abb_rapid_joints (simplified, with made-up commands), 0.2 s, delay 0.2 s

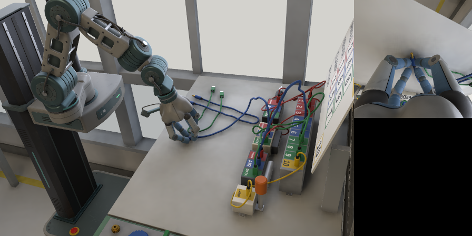R joints 64 -74 20 118 -4 25 -54, 539 -62 883, 27 10 -96, 38 90 21, 17, tips 0 -18 158, 19 0 158, 0 18 157, -18 0 157. Torso joints 578. Base. Camera 938 -900 1634, -37 72 -59, 92 38 -12
MoveAbsJ [64.3,-73.8,20.4,118.1,-3.6,24.9,-54.1], v10, fine, tool0;
g_MoveTo 17.0;
Set_thumb [0.0,-18.1,157.8];
Set_index [19.2,0.0,157.8];
Set_middle [0.0,17.9,157.4];
Set_ring [-17.9,0.0,157.5];
Set_torso [578.1];
Set_base [0.0,0.0,0.0];

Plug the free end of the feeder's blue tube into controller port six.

MoveAbsJ [66.2,-84.6,14.7,126.6,4.0,23.6,-32.6], v300, fine, tool0;
g_MoveTo 16.0;
Set_thumb [0.0,-18.0,157.7];
Set_index [18.8,0.0,158.0];
Set_middle [0.0,17.8,157.5];
Set_ring [-17.6,0.0,157.6];
